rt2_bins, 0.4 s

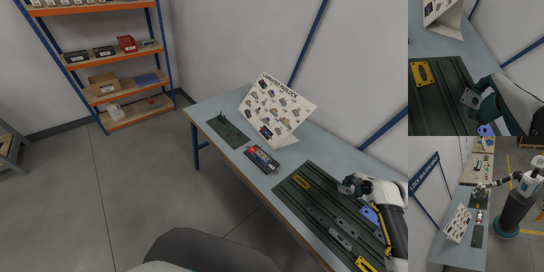R 490 -496 67, 0 -1 -100, 99 -14 0, 35, tips 15 22 124, 23 72 125, 6 72 125, -10 42 56, -22 42 51. Base. Camera 69 15 691, 66 18 -73, 26 -96 0

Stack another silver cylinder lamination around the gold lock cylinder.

0 98 137 139 129 129 239 201 128 128 128 128 128 128 128 128 128 128 128 128 128 128 128 128 128 128
